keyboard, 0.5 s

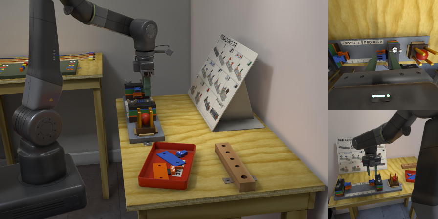R -76 457 1387, 0 100 0, 19 0 -98, 36. Base. Camera 1395, -1 36 93, 100 2 0

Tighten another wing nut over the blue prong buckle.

> d11 r3 s22 q40
